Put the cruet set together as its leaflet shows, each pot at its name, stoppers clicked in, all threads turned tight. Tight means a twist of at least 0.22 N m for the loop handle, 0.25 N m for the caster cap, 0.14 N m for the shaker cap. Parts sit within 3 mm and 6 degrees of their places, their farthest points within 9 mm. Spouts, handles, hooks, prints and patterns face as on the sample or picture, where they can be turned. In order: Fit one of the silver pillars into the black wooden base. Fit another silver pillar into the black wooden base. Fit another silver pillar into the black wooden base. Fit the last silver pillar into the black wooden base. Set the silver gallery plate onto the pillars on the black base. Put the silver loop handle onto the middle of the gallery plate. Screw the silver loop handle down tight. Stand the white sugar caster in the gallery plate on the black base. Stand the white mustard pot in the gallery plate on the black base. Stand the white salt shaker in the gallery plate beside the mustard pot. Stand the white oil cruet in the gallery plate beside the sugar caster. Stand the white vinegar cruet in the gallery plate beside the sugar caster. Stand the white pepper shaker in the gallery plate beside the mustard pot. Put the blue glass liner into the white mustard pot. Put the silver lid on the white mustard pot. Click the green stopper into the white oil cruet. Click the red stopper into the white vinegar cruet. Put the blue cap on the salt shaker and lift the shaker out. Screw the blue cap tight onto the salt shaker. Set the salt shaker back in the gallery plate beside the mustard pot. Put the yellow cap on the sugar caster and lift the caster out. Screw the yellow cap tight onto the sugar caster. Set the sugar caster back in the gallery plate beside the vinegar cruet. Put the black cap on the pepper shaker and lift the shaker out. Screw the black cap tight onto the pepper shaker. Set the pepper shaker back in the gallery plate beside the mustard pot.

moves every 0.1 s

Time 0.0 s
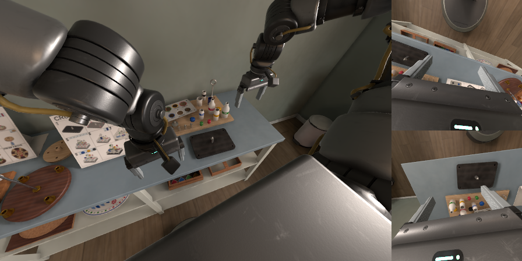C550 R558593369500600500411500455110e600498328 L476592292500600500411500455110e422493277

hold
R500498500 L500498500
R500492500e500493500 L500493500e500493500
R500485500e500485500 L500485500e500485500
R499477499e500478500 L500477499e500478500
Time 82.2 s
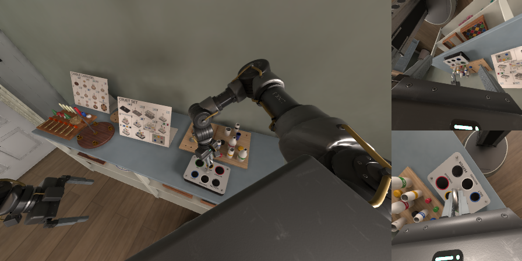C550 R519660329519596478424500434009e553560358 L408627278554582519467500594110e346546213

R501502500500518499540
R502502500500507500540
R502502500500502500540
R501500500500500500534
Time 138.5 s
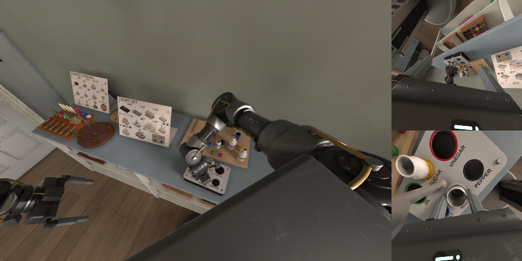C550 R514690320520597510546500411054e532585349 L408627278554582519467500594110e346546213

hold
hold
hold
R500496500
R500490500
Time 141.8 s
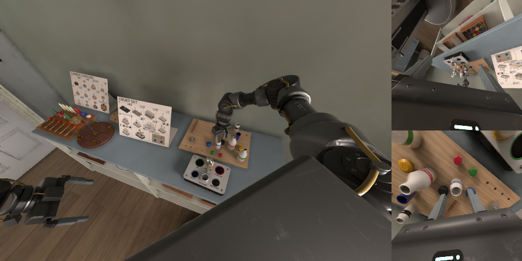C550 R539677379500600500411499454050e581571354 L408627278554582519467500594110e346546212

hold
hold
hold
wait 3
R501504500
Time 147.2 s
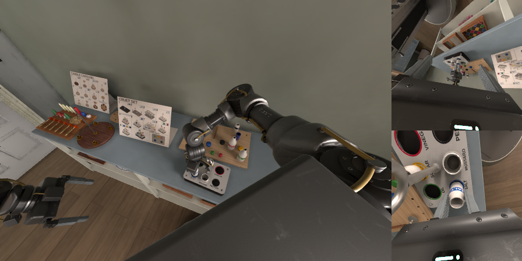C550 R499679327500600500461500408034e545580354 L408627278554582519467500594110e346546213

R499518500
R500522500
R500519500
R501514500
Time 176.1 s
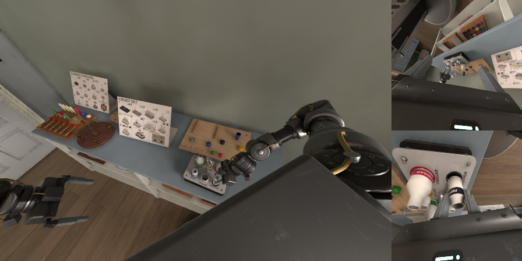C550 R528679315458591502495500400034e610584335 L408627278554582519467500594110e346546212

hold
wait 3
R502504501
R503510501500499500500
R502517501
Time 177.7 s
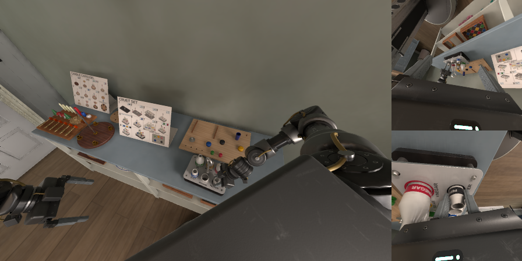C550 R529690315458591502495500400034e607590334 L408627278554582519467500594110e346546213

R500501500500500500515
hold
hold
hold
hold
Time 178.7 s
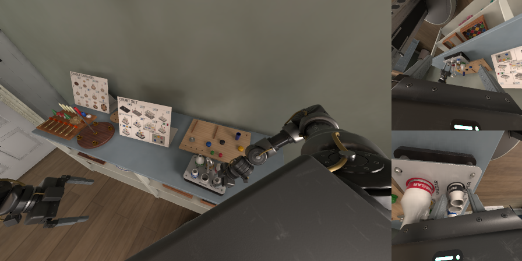C550 R529687315458591502495500400049e608588334 L408627278554582519467500594110e346546213

R501473501
R501466502
R504462506500500499500
R508459514500500497500
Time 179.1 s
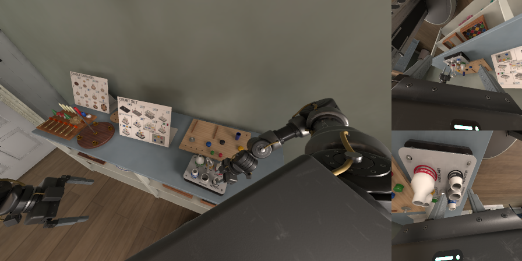C550 R529674316458591502495500400049e612580335 L408627278554582519467500594110e346546213

R515464526500500495500e507464506
R521476536500500493500
R526490544499500492500
R528501549499500491500
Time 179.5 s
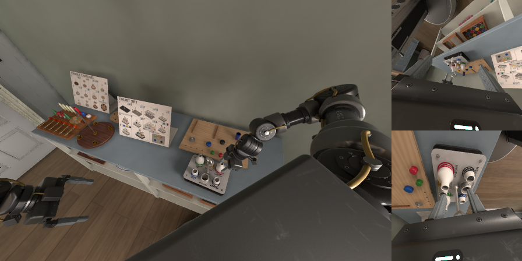C550 R537663329465594502495500400049e616568336 L408627278554582519467500594110e346546213

R529507550499500491500
R529510550500500490500
R529510550500500490500e491494508
R529511550500500490500e488495510
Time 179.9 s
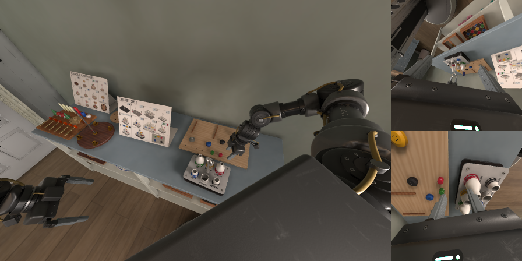C550 R548667348477597501495500400049e614564338 L408627278554582519467500594110e346546212

R529510551500500491500e486496511
R530511550500500491500e485499511
R530510550500500491500e481500513
R530510549500500490500
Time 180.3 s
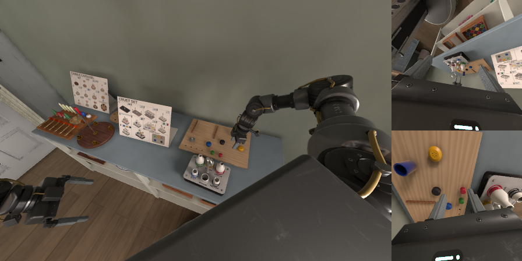C550 R560671368489599500496499400049e609564342 L408627278554582519467500594110e346546212

R529510550500500490500
R528510549500500491500
R526509546500500491497
R524508541501500492497
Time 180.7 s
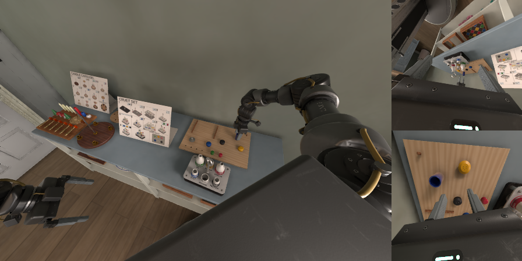C550 R571675387501600499495499400049e597566348 L408627278554582519467500594110e346546212

R520509533501500493497
R515512525501500495500
R509514516500500497500
R505515508500500498500
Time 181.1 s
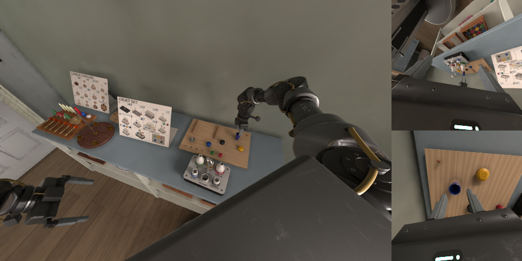C550 R577679398508600499495500400046e586572352 L408627278554582519467500594110e346546212

R502512503
hold
hold
hold
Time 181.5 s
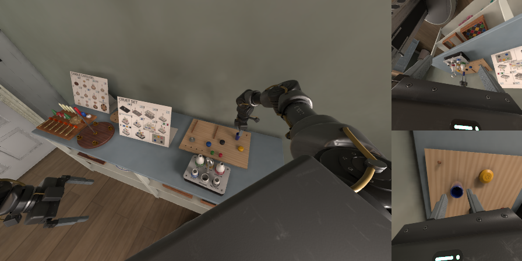C550 R578682399509600499495500400046e584574352 L408627278554582519467500594110e346546212

hold
hold
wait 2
R500504500
R500507501
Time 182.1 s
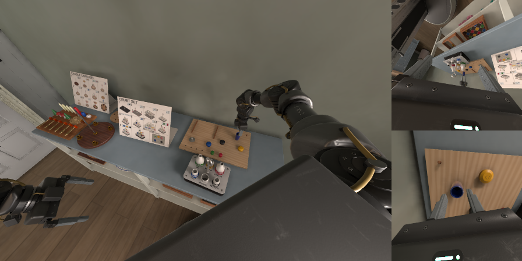C550 R578683399509600500495500400046e584575352 L408627278554582519467500594110e346546213

R500511501
R500512500
R500510500
R500507500
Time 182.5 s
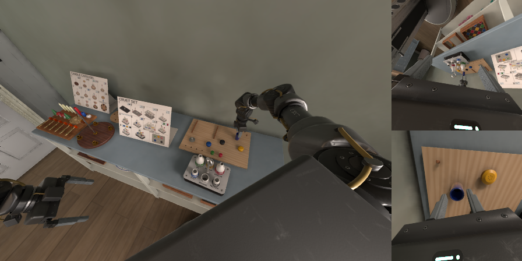C550 R578687399509600499496500400046e581578351 L408627278554582519467500594110e346546212

R500504500
hold
R500500500
R501499500500500500460
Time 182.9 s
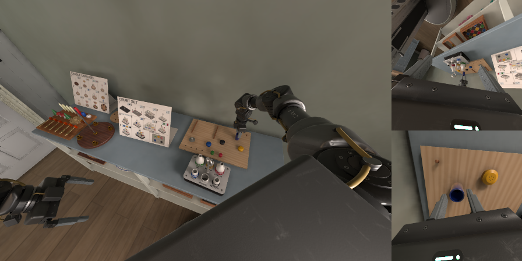C550 R578688399509600500496500400046e580579351 L408627278554582519467500594110e346546213

R501500500500500500460
R500500500500500500460
R500500500500500500462
hold
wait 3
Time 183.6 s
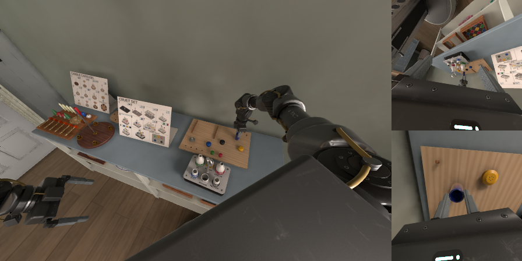C550 R578688399509600500496500400033e580579351 L408627278554582519467500594110e346546213

R500493500
R500484500
R499470498e517472502
R496462493500499500500
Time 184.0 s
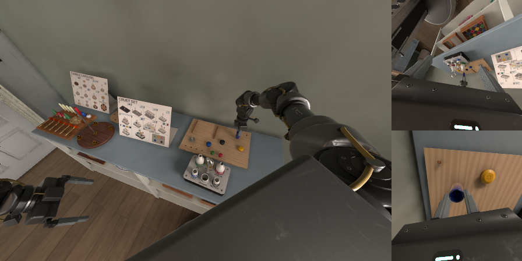C550 R578682399509600500496500400033e584574352 L408627278554582519467500594110e346546212

R490463482500496500500
R482471470500493500500
R476478459500490500500
R472483453499489500500
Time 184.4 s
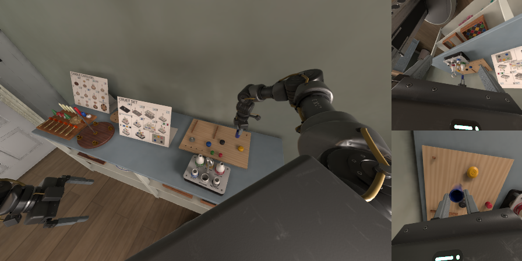C550 R572670389509600501504501400033e595563350 L408627278554582519467500594110e346546213

R470485450499488500500
R469485449499488500500e506490498
R469485448499488500500e502490500
R469485449499488500500e496492503
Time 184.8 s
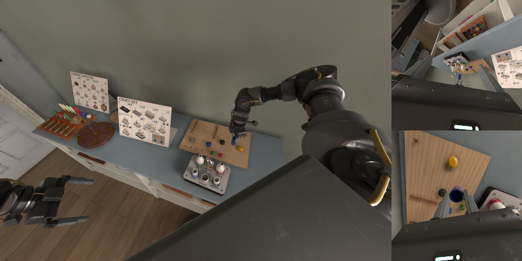C550 R560664369509600503520501402033e599559348 L408627278554582519467500594110e346546213

R469485448499488500500e491496505
R468485449499488500500e485497508
R469485449499488500500e477496511
R469485449499488500500e468497513
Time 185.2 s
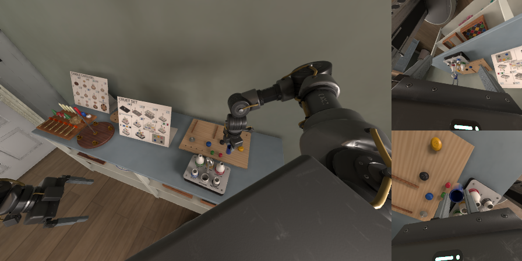C550 R548658349508600504536500407033e593557351 L408627278554582519467500594110e346546213

R469485448500488500500e458497515
R468485449500489500500e447497516
R469486450499489500500e435490515
R469486453499489500500e426487512
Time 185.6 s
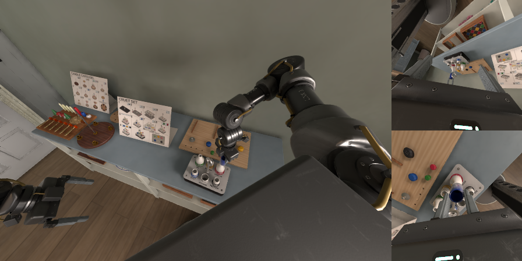C550 R537653331507600505548501412033e573555357 L408627278554582519467500594110e345546213

R470489461499490500500
R470493470500492500500e431492501
R473498483500494500500e449495498
R476501495e468497497
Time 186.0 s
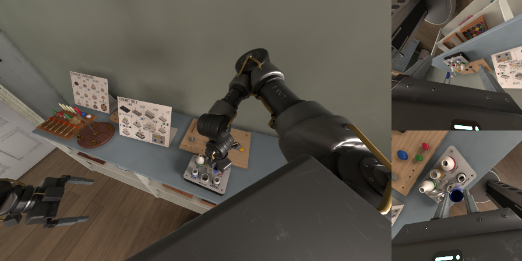C550 R524649317507600506560501420033e547552358 L408627278554582519467500594110e346546213

R478507504499499500500e486503499
R481514509
R484524510
R488532508
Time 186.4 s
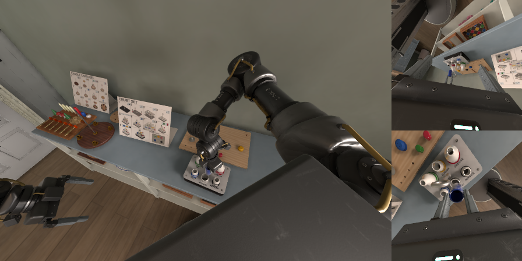C550 R516654319507600505560500420033e542555358 L408627278554582519467500594110e346546212

R493536504
R498536502
R500530500
R500521500
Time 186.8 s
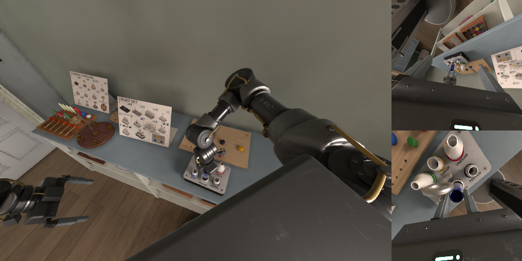C550 R514668320507600505560500420033e543568356 L408627278554582519467500594110e346546212

R500511500
R500504500
hold
hold
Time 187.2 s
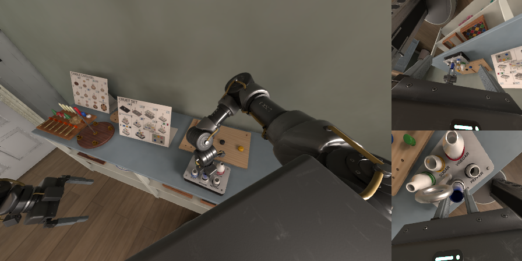C550 R514671320507600505560500420033e543570356 L408627278554582519467500594110e346546213

hold
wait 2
R500506499
R499513498
R499522498e496516495
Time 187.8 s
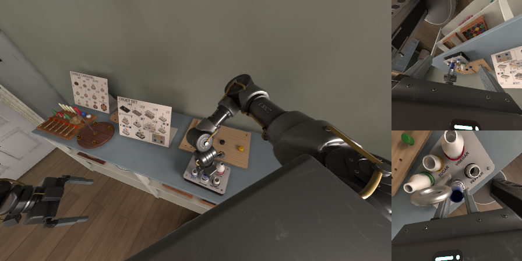C550 R514673320507600505560500420033e543572356 L408627278554582519467500594110e346546213

R499527500
R500526500500499500500
R501519500
R501513500
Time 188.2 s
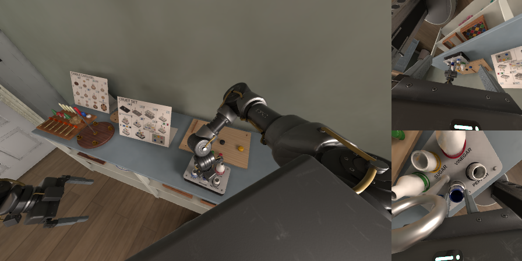C550 R514683320507600505561500421033e543579354 L408627278554582519467500594110e346546212

R501509500
hold
hold
hold
R500500500500500500515
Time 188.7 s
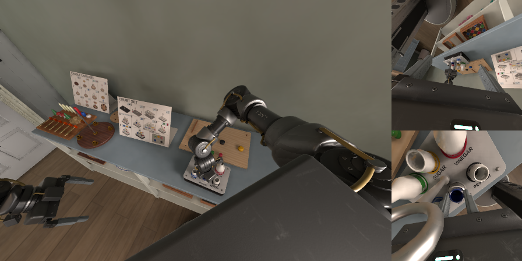C550 R514685320507600505561500421033e544581353 L408627278554582519467500594110e346546212

hold
hold
hold
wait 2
R500499500
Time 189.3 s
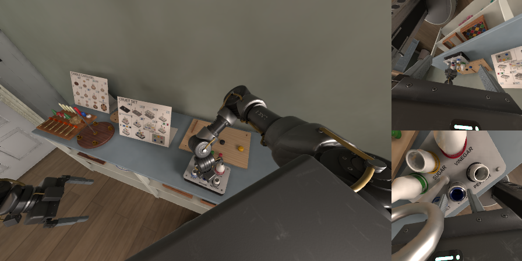C550 R514685320507600505561500421048e544581353 L408627278554582519467500594110e346546213

R500493500
R499486500
R494476503
R487470507
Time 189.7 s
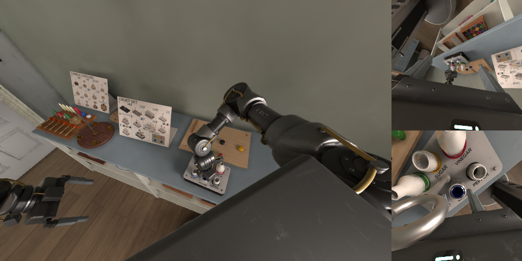C550 R513680320507600505561500421048e543577354 L408627278554582519467500594110e346546212

R474472515
R464478522e477474501
R461485531501497499500
R463490539502493498496
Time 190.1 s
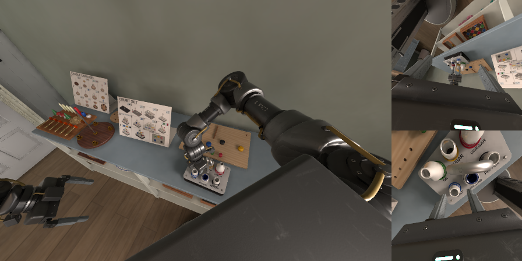C550 R503671327507600505561500421048e535568355 L408627278554582519467500594110e346546213

R472497548503488497500
R482503554503484497493
R490508559505480497500e493494499
R496512560506478496497e493500498
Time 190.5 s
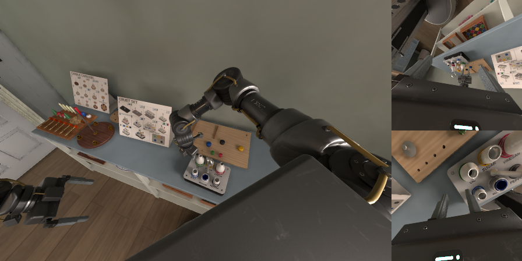C550 R493671346510599510574500433041e531564354 L408627278554582519467500594110e346546213

R500514561506477496500e501508499
R502515560507476497496e507515500
R503516560507476498500e510518500
R504516560508476498500e508518499
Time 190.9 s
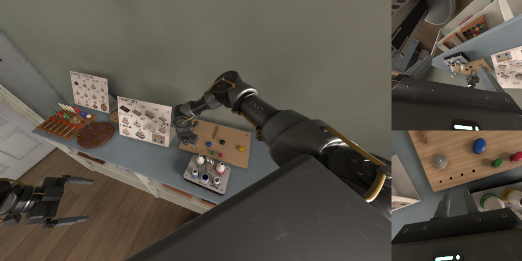C550 R492676372509597523593500463034e532568354 L408627278554582519467500594110e346546212

R504515555507478498500e507516498
R503513548507480499497e507517498
R502514538505484499500e504517497
R502515528504489500500e503518496
